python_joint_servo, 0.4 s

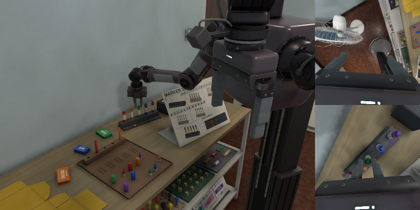R joints 6 33 55 54 -22 -78 76, 282 -733 917, -8 -16 -98, -91 41 0, 24. L joints -2 144 19 105 -84 55 119, 397 344 1416, 0 0 -100, 0 -100 0, 110. Torso joints 922. Base. Camera 670 701 1647, -30 -84 -44, -94 34 -1
right.servo_j([0.105, 0.569, 0.957, 0.941, -0.377, -1.358, 1.327])
right.gripper.move(0.024)
left.servo_j([-0.035, 2.515, 0.325, 1.831, -1.464, 0.966, 2.072])
left.gripper.move(0.110)
torso.move(0.922)
base.move(0.000, 0.000, 0.000)

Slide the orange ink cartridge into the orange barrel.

right.servo_j([0.104, 0.528, 0.982, 1.064, -0.437, -1.437, 1.290])
left.servo_j([-0.035, 2.515, 0.323, 1.830, -1.464, 0.966, 2.070])
